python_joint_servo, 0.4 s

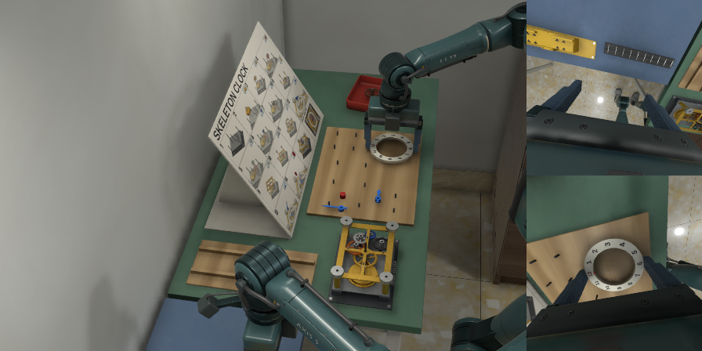R joints 65 78 -76 109 -98 82 -59, 391 -391 29, -1 0 -100, -100 -1 1, 99. L joints 97 51 -88 85 94 -98 34, 515 307 172, 0 0 -100, 0 -100 0, 110. Torso joints 339. Base. Camera 323 913 1139, 21 -70 -68, -97 -22 -7
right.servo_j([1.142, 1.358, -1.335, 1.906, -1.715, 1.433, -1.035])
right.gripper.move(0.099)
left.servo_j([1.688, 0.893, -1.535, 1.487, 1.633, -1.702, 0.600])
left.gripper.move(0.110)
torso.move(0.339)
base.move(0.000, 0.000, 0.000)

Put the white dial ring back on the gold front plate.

right.servo_j([1.216, 1.275, -1.273, 1.997, -1.679, 1.580, -0.876])
right.gripper.move(0.089)
